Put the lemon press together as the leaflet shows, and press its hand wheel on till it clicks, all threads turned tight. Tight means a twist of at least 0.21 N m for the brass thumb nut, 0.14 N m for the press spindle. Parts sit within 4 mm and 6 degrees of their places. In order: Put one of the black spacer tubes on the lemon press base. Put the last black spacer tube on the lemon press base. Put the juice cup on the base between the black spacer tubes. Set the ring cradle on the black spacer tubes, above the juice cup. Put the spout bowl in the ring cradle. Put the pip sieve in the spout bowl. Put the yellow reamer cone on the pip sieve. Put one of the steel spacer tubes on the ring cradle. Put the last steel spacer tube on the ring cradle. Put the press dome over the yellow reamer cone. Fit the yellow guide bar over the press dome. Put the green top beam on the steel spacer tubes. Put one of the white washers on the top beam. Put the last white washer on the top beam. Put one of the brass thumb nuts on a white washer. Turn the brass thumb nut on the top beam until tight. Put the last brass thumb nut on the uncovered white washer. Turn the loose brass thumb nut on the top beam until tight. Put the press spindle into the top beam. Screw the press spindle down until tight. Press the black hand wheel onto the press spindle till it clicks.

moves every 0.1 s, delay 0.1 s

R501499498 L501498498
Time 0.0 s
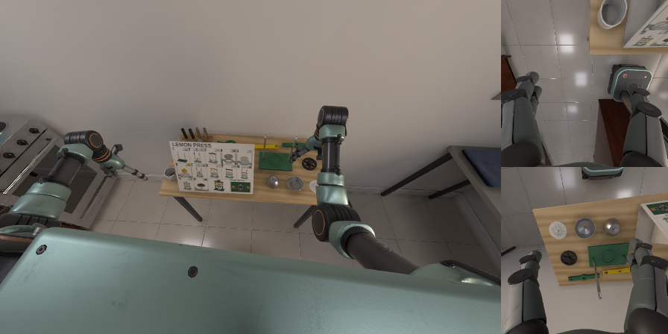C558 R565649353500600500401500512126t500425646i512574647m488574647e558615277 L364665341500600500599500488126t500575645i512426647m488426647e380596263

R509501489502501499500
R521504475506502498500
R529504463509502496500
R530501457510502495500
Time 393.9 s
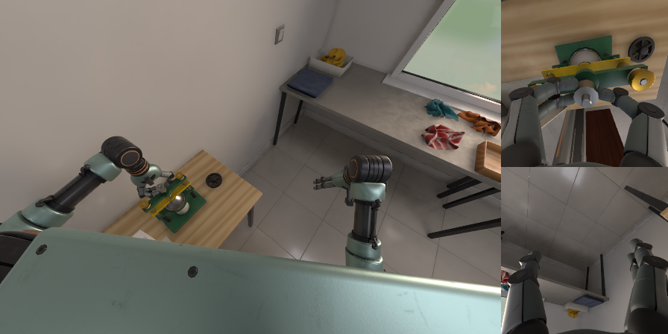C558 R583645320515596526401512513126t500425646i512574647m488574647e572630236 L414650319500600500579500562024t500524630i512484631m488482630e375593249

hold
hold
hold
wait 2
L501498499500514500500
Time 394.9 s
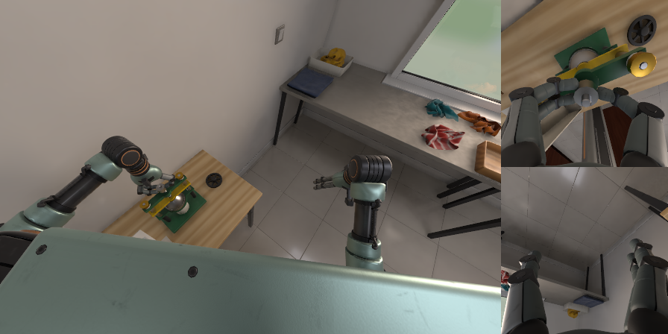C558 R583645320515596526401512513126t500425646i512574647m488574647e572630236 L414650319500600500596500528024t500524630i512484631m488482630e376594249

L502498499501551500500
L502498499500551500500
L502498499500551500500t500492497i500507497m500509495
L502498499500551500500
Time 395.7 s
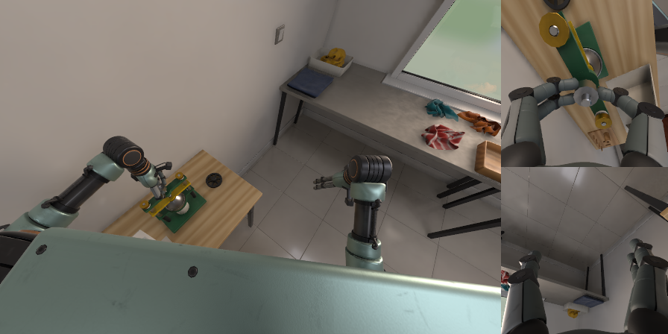C558 R583645320515596526401512513126t500425646i512574647m488574647e572630236 L416650319500600500529500404024t500524630i512484632m488482630e377596249

L502498497500552500500
L501499497500552500500
L501498497500552500500
L501498497500552501500
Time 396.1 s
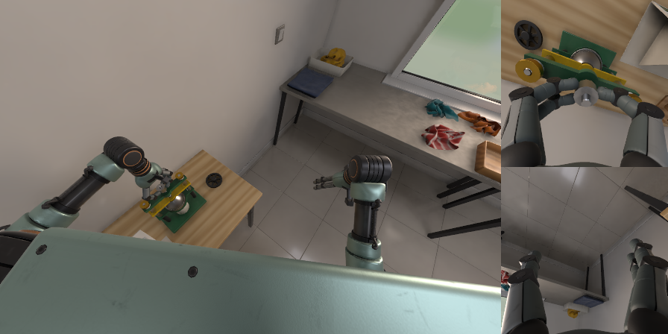C558 R583645320515596526401512513126t500425646i512574647m488574647e572630236 L416650318501600500454500411024t500524630i512484632m488482630e377595249

L501498497500552501500
L500498497500552500500
L500498497500552500500
L500498497500551500500
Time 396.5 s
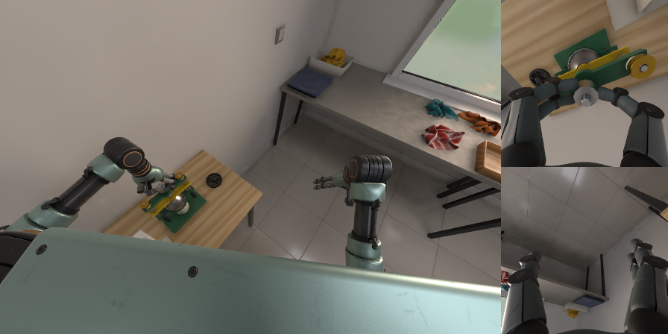C558 R583645320515596526401512513126t500425646i512574647m488574647e572630236 L416650318500600500404500471024t500524630i512484632m488482630e377595249

L499498497500551500500
L499498498501553500500
L499498498501552500500
L499498498500551500500
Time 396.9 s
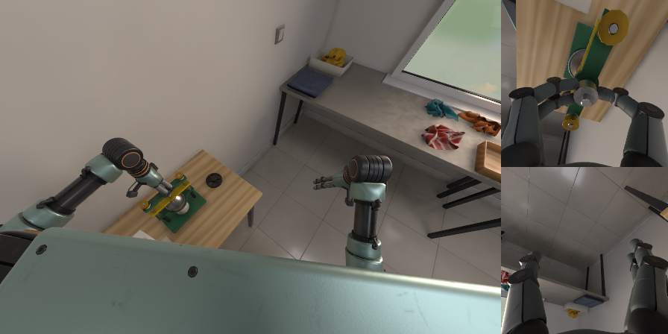C558 R583645320515596526401512513126t500425646i512574647m488574647e572630236 L415650317500600500412500547024t500524630i512484632m488482630e375593248

L499498499500551501500
L499498499501552501500
L499498499501551500500
L499498499500552500500
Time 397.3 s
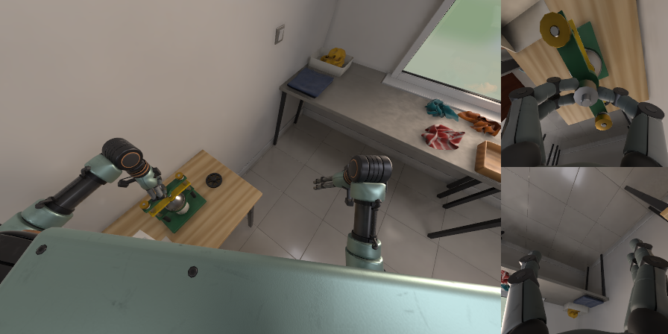C558 R583645320515596526401512513126t500425646i512574647m488574647e572630236 L415650317500600500469500595024t500524630i512484632m488482630e375592248

L500498500500548500500
L500498499500530500500
L500498499500511500500
hold
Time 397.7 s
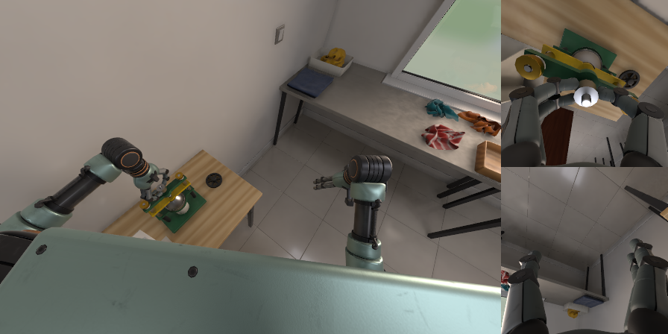C558 R583645320515596526401512513126t500425646i512574647m488574647e572630236 L414651318500600500533500594024t500524630i512485632m488482630e375592249

hold
L501499499501504500500t500493497i500505497m500506496
L501499499501506500500t500498499i500502499m500502499
L502498499500498500500t500501500i500499500m500499500
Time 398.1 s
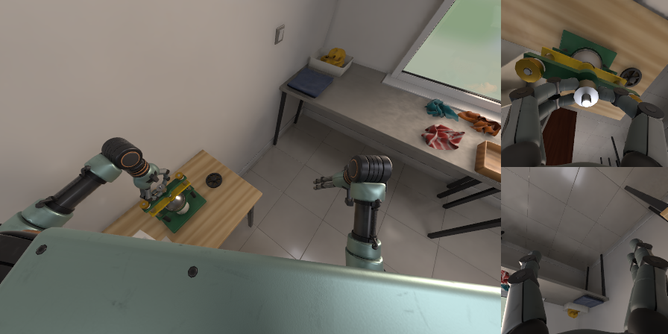C558 R583645320515596526401512513126t500425646i512574647m488574647e572630236 L414651318500600500537500593024t500524630i512484632m488482630e375593249

L503499500500486500500t500502500i500498500m500498500
L503499500501468500500t500503500i500496500m500497500
L503499499501453500500t500505500i500496500m500496500
L502498498500447500500t500503500i500490499m500494500
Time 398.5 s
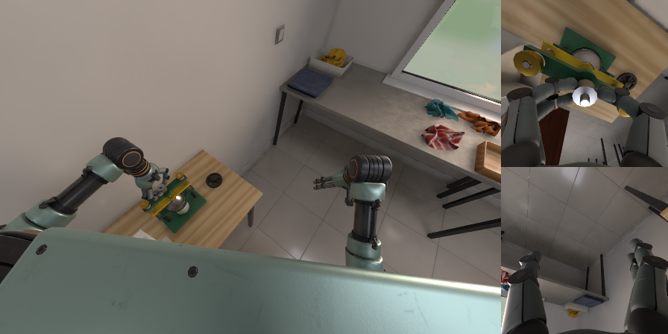C558 R583645320515595526402512513126t500425646i512574647m488574647e573630236 L415651319500600501516499599029t500526630i512482632m488479631e377594249

L501499499500446500500t500500499i500490498
L500499499500445500500i500495499m500497500
L500499499500446499500t500498500
L500499498500445499500i500502500
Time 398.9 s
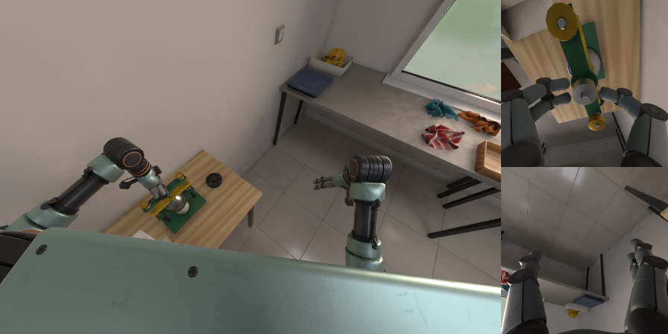C558 R583645320515596526401512513126t500425646i512574647m488574647e572630236 L415651318500600500440499580038t500528629i512472631m488474631e377595249

L501499498500446500500t500499500
L501499499500446500500
L501499499500446500500
L500499499500447500500
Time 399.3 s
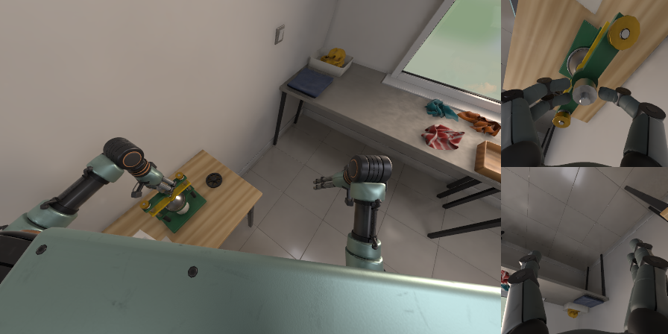C558 R583645320515596526401512513126t500425646i512574647m488574647e572630236 L415651318500600500400500509036t500527630i512474631m488474631e377595249

L500498499501445500500
L500499499501446500500
L501499498500446499500
L501499498500445499500
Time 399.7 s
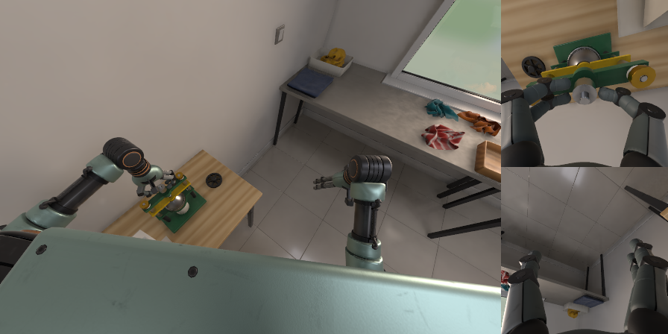C558 R583645320515596526401512513126t500425646i512574647m488574647e572630236 L415651318500600501425500434036t500527629i512474631m488474631e376595249

L500499499500446500500
L500499499500446500500
L501499499500445500500
L501499499500446500500
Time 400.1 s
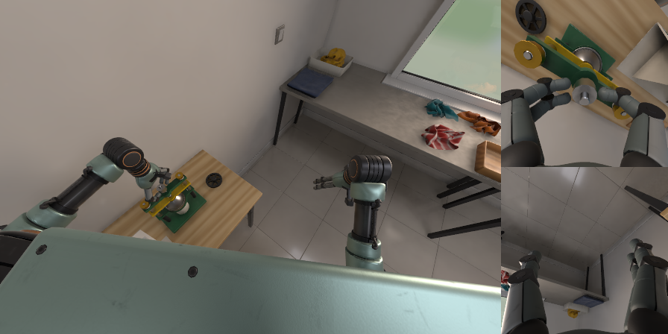C558 R583645320515596526401512513126t500425646i512574647m488574647e572630236 L415651318500600500498500400036t500527629i512474631m488474631e376595249

L501499499501447500500
L501498498501446500500
L500498498500446499500
L500499499500446499500
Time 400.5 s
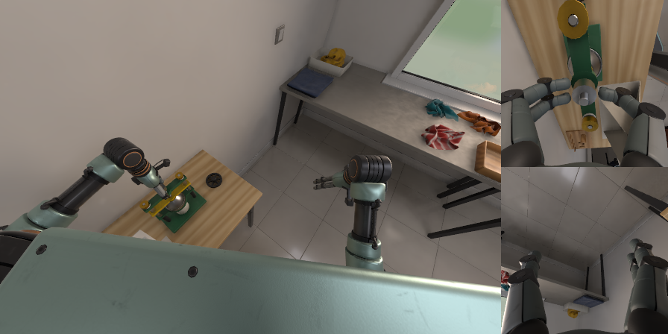C558 R583645320515596526401512513126t500425646i512574647m488574647e572630236 L415651318500600501572501431036t500527629i512474631m488474631e377595249

L500499499500447500500
L501499499500446500500
L501499499500446500500
L500499499500446500500
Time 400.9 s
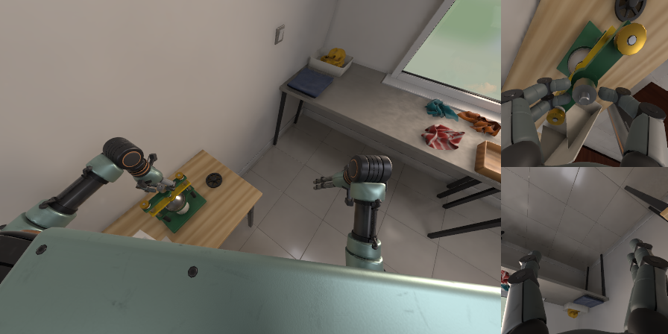C558 R583645320515596526401512513126t500425646i512574647m488574647e572630236 L415651318500600500600500506036t500527629i512474631m488474631e376595249

L500499498500449500500
L501499498500469500500
hold
hold
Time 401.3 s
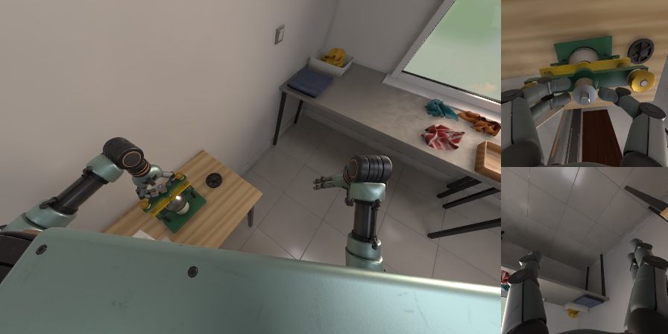C558 R583645320515596526401512513126t500425646i512574647m488574647e572630236 L415651318500600500574500567036t500527629i512474631m488474631e377595249

hold
Lt500496500i500505500m500505500
L500499499
L500499499501502500500t500496500i500505500m500505500
L500499499500503500500t500497500i500505500m500505500
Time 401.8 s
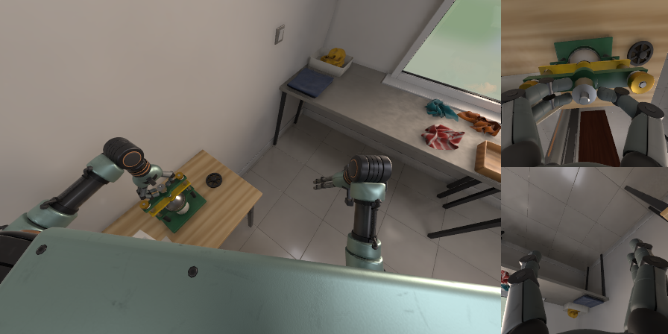C558 R583645320515596526401512513126t500425646i512574647m488574647e572630236 L415651318500600500574500568030t500525630i512477631m488477631e377595249

L500499498500505500500t500502500i500505500m500505500
L501499498500508500500i500502500m500505500
L501499499500517500500t500499499i500501499m500501499
L501499500500527500500t500495498i500503498m500502498
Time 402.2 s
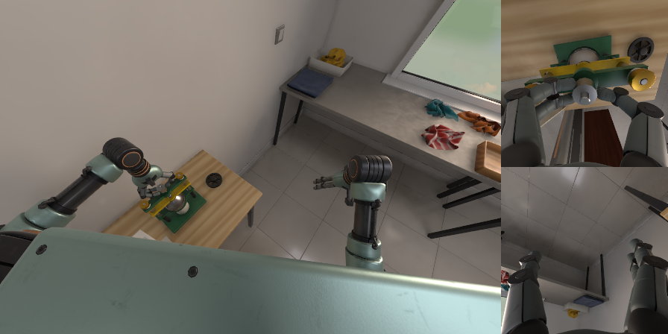C558 R583645320515596526401512513126t500425646i512574647m488574647e572630236 L415651318500600500579500562027t500525630i512481631m488481631e376594249

L501499500500538501500t500492497i500506497m500504497
L501499499500547501500t500493497m500505497
L501499499500551500500t500492497i500508497m500507497
L501499499500551500500
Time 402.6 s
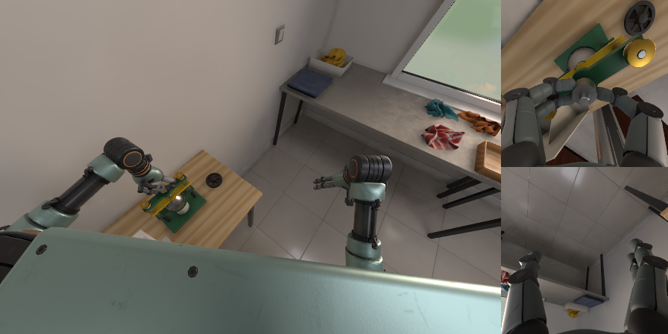C558 R583645320515596526401512513126t500425646i512574647m488574647e572630237 L415651318499600500599500511025t500523629i512481630m488481630e377595249

L501499499500551500500
L501499499500552500500
L501499499500551500500
L501499499500553500500
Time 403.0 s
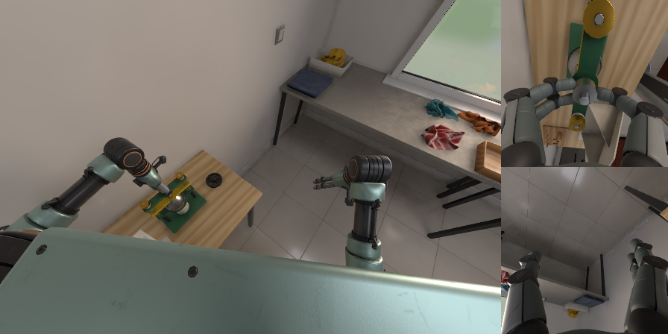C558 R583645320515596526401512513126t500425646i512574647m488574647e572630237 L415651318500600500579501439024t500523629i512481631m488481630e377595249

L501499499500551500500
L501499499500551500500
L501499498500551500500
L501499498500552501500
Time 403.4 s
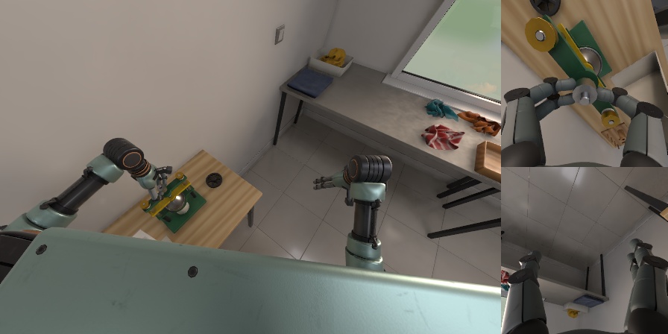C558 R583645320515596526401512513126t500425646i512574647m488574647e572630237 L415651319500600501512501401024t500523629i512481631m488481630e377595249

L501499498500551501500
L501499498499552501500
L501499498499552501500
L501499498500551500500
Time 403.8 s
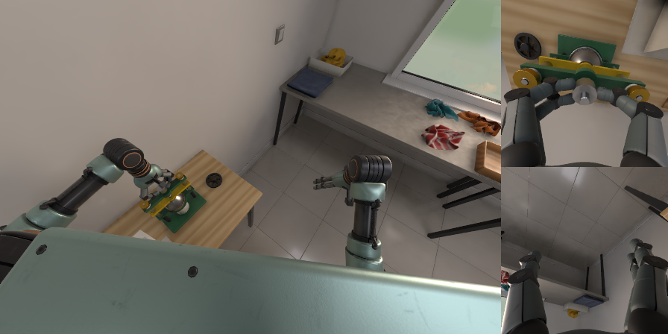C558 R583645320515596526401512513126t500425646i512574647m488574647e572630236 L415651318500600501438500422024t500523629i512481631m488481630e377595248

L501499498500552500500
L501499498500551501500
L500499498500552501500
L500499498500552501500
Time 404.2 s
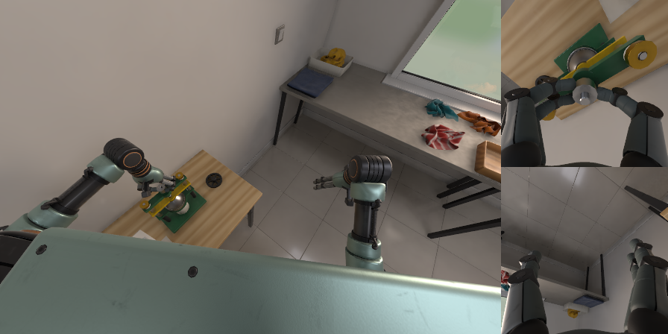C558 R583645320515596526401512513126t500425646i512574647m488574647e572630236 L415651318500600500401500488024t500523629i512481631m488481630e377595248

L500499498500552501500
L500500499500552500500
L500500499500552500500
L500499499501551501500
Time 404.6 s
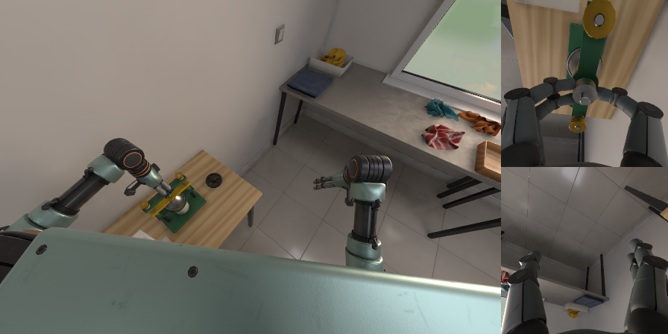C558 R583645320515596526401512513126t500425646i512574647m488574647e572630236 L415651318500600500422500562024t500523629i512481631m488481630e377596248

L500499499501553501500
L500500499500552500500
L500500499500552500500
L500500499500548500500
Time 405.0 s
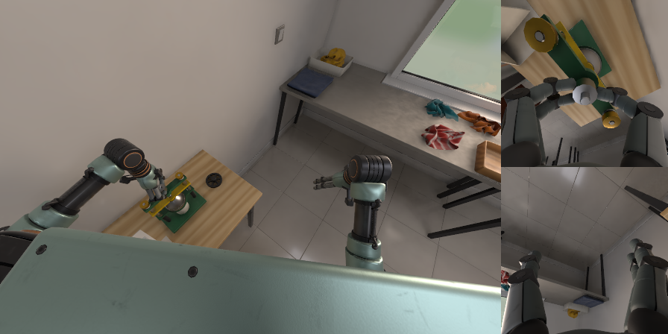C558 R583645320515596526401512513126t500425646i512574647m488574647e572630236 L415651318500600500488500599024t500523629i512481631m488481630e377596249

L500499499501530500500
L500499499501511500500
hold
hold
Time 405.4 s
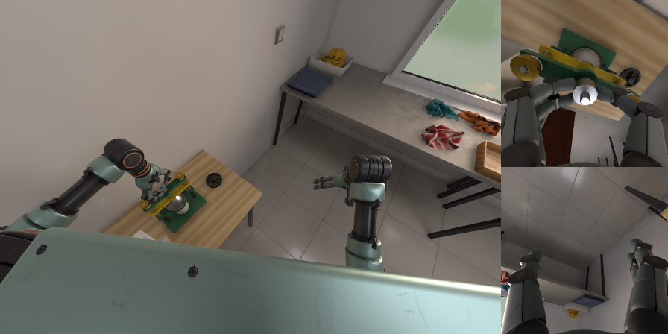C558 R583645320515596526401512513126t500425646i512574647m488574647e572630237 L415652318500600500534499594024t500523629i512481631m488481630e377595248

L501499499500504500500t500496499i500504499m500504499
L501499499500506500500t500501500i500501500m500501500
L501499500500498500500t500502500i500499500m500498500
L501499500500486500500t500503500i500497500m500497500
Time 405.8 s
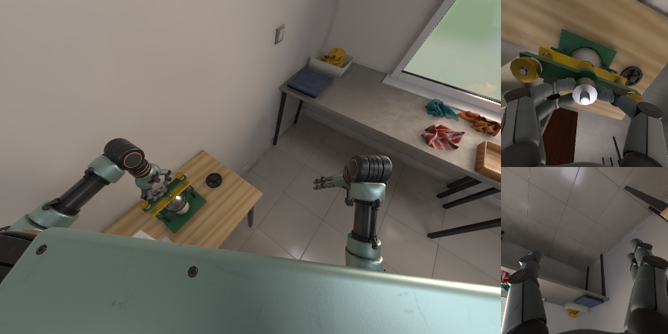C558 R583645320515596526401512513126t500425646i512574647m488574647e572630236 L415651318500600500538500592025t500523630i512481631m488481631e377596248

L501499499500469500500t500504500i500496500m500496500
L501499499500454500500i500494500m500494500
L500499499500446500500t500501500
L500499499500447501500m500497500
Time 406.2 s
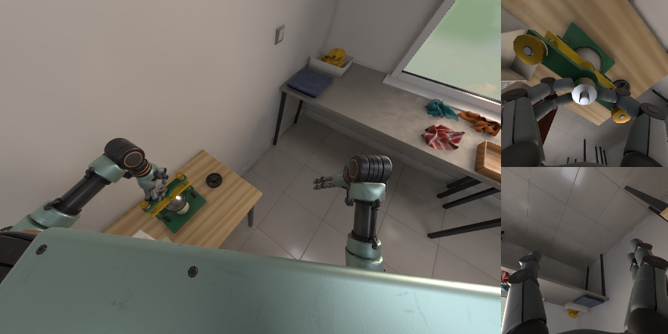C558 R583645320515596526401512513126t500425646i512574647m488574647e572630236 L415652318500600500495500600033t500527630i512477631m488477631e378597249

L500499498500446501500
L500499498501446500500
L501499499501446500500
L501499499500447500500
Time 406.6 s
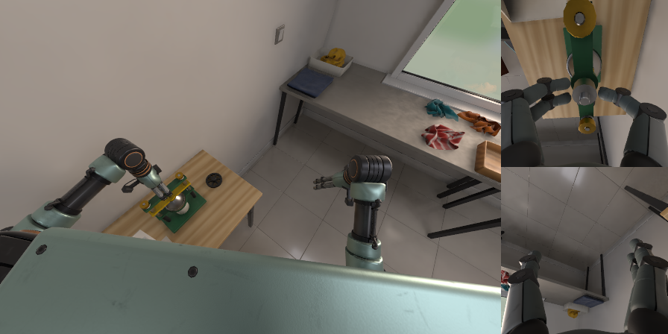C558 R583645320515596526401512513126t500425646i512574647m488574647e572630236 L415652318500600500423500564036t500527629i512474631m488474631e378596248

L501499499500446500500
L500499499500447500500
L500499499500446500500
L500499498501445500500
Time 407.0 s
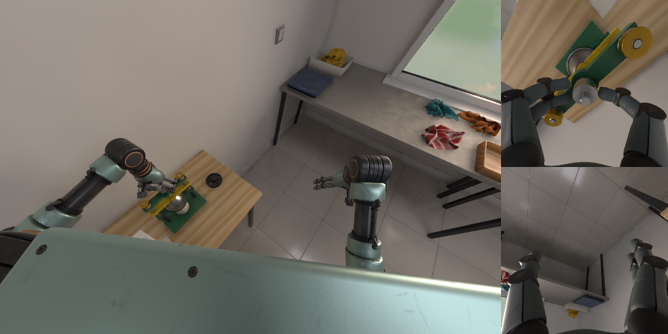C558 R583645320515596526401512513126t500425646i512574647m488574647e572630236 L415652319499600500401499488036t500527629i512474631m488474631e378597249

L501499498501446500500
L501498499500447500500
L501498499500447500500
L500499499501446500500
